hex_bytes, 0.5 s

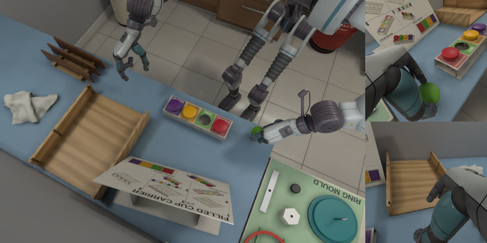R -202 785 564, 20 92 -33, -86 0 -51, 46, tips 21 12 153, 21 103 155, 9 54 93. L 302 888 336, -21 93 30, 84 1 55, 30, tips 22 -22 153, 22 -92 154, 9 -54 81. Camera 1735, -1 92 40, 100 1 0

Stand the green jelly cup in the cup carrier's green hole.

8028008018008008009C1800800800800800800800800800AEA57C5B388E808697DDC8008008008008008008007F87F2
